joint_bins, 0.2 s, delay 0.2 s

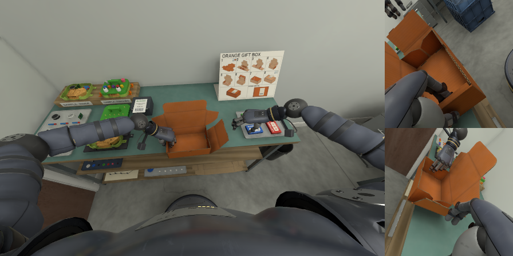R joints 23 73 -39 105 113 -50 -67, 444 -289 142, 11 16 -98, 29 94 18, 65, tips 15 5 125, 24 85 125, 6 86 125, -10 40 66, -21 39 60. L joints 64 41 -96 97 90 -44 -45, 445 88 42, 1 6 -100, 4 100 6, 4, tips 16 -34 124, 24 -54 125, 7 -53 124, -11 -44 56, -22 -41 51. Torso joints 770. Base. Head -6 56. Camera 120 -8 669, 56 -6 -83, -10 -99 0

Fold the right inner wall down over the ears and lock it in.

126 110 133 98 145 100 87 159 128 129 128 128 127 128 128 127 128 128 128 127 128 128 127 128 128 128 128 128 128 128 0 128 128 128 128 128 128 128 128 128 128 128 128 128 128 128 128 128 128 128 128 128
